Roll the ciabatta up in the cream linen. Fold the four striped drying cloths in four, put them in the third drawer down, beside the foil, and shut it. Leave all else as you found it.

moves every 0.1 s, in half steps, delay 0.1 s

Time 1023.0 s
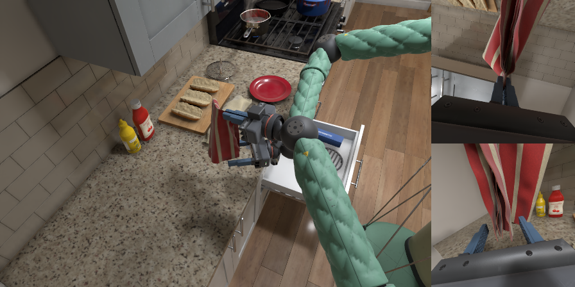C549 R490676392401500489489501599066e601659509 L491633394419518556443500418004e572646245

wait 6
R506498494500500500460
R508500488500500500460
R507500492500500500460
R505498497500500500460
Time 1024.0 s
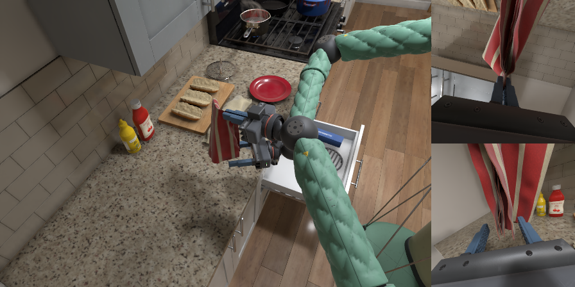C549 R490677390401500489489501599041e601660508 L491633395419518556443500418004e572646245

R503498499500500500471
hold
R502496501
hold
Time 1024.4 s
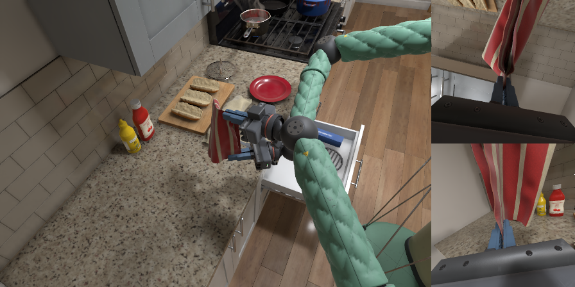C549 R490677390401500489489501599005e601660508 L491633394419518556443500418004e572646245

hold
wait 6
R505498504504502499500 L503496497503498499500
R506498506511506499500 L502498494508494496500
R508496513515510499500 L501498492511490493500
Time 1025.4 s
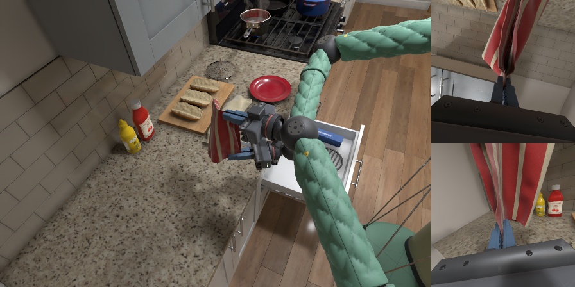C549 R491677391400501491491497600005e601660508 L491633394418517555444503417004e573647246

R511494518519514500500e487488494 L500498487516488490500
R512492521521516498500 L500498485518486489500
R514492523523516499500 L501500484519484487500
R514494523523516499500 L501500484519484487500
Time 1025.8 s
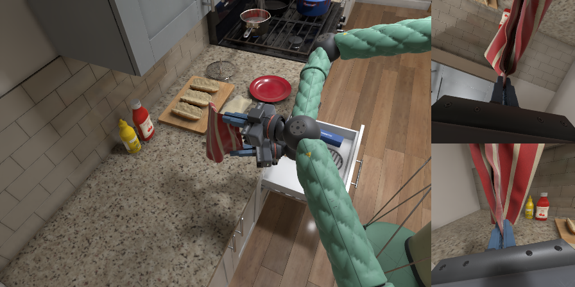C549 R493676396400502502502481598005e599657509 L490633391415518549454518413004e574654248

R514492523523518499500 L500502485519484487500
R514490523524518497500e485490489 L502502488521484488500
R513488525524518497500e484486491 L502504488521482486500
R513486525523518499500e486488491 L502504486519482487500
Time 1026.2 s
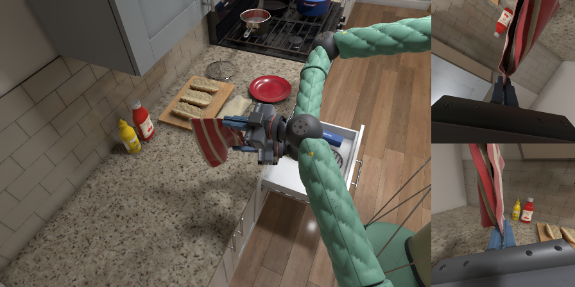C549 R495675401401502516514464592005e597655508 L490634388411521541468536412004e576661252

R516490522523516499500 L504504487519484487500
R516488522525510495500 L504502489523490488500e512538523
R516488522526506491500 L503506490523494488500
R515488524526502490500 L503506490525496487500
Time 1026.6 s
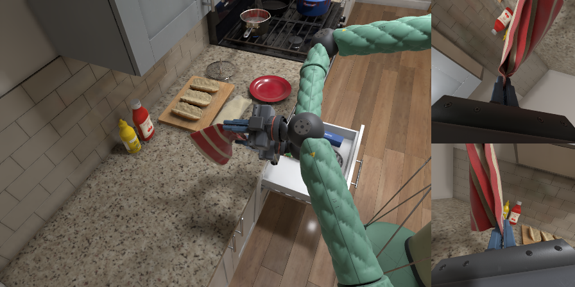C549 R498673407403502524519447583005e597651510 L490636386410524537480552417004e579668255

R516486522525500489500e500468519 L505508491525496487500
R518484523525498487500e500464519 L507514492527498488500
R519484521527498488500e500466519 L505514491526498490500
R517484520527498488500 L505516491525498489500
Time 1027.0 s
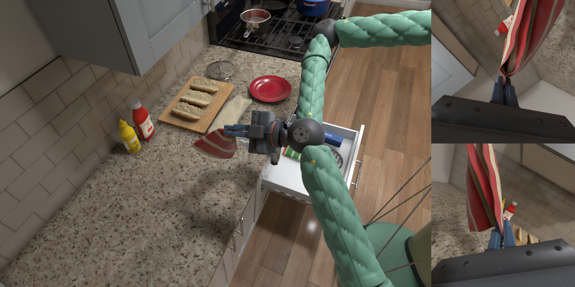C549 R502670412403506524513431571005e598644515 L491639384412525540487569429004e584675255

R517482520527498488500 L504516493527498488500
R517482520525500489500 L506516494527498488500
R517482518525500487500 L508518494525498487500
R517482518525498487500e500464515 L508518494525498487500
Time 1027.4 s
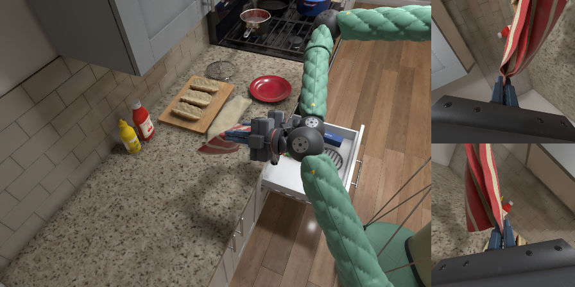C549 R505667416404511525505417556005e599637519 L491643383414525544495582443004e589683256

R516482516525496487500 L510518495525496487500
R515482513525496487500 L512518495525496487500
R515484513526496485500 L514520496525496487500
R515482513526496485500 L514520496525494487500
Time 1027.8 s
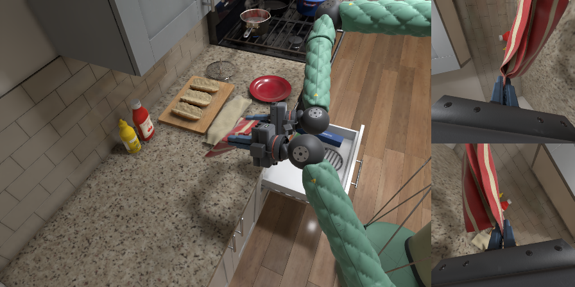C549 R508664420404516524494408539005e600629523 L493648382415526546506591460004e595691259

R515480511525496487500 L513520498525494487500
R513480511525496487500e498464508 L515520499525496487500
R514482509525496487500e496464505 L517522499525496487500
R513482506523496486500e498466508 L517522499523494486500
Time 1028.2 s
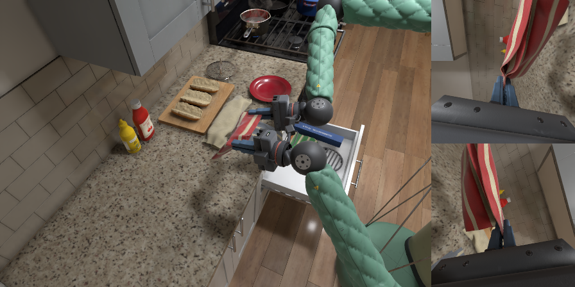C549 R511661423405521524484404521005e601621526 L496654382416525548517596478004e603699263

R511482506521496488500 L515520499523494488500
R509484505518496489500 L513516500518496491500
R508488502513498494500 L511510499510498495500
L507504498505500497500
